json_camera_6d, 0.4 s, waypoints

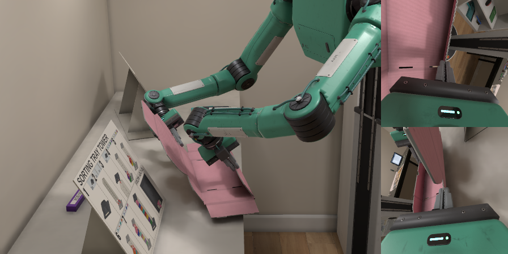R -40 58 1993, 46 70 -55, -81 59 7, 2. L 132 118 1787, 52 62 59, 81 -58 -10, 3. Base. Camera 812, -3 -94 -34
{"right": {"position": [-0.040, 0.058, 1.993], "rotation": [-0.377, -0.413, -0.829, -0.805, 0.588, 0.074], "gripper": 0.002}, "left": {"position": [0.132, 0.118, 1.787], "rotation": [-0.280, -0.525, 0.804, 0.808, -0.581, -0.097], "gripper": 0.003}, "base": [0.000, 0.000, 0.000]}

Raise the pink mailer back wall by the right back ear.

{"right": {"position": [-0.060, 0.086, 1.977], "rotation": [-0.307, -0.412, -0.858, -0.796, 0.606, -0.006], "gripper": 0.000}, "left": {"position": [0.159, 0.126, 1.791], "rotation": [-0.261, -0.557, 0.789, 0.962, -0.216, 0.166], "gripper": 0.000}, "base": [0.000, 0.000, 0.000]}
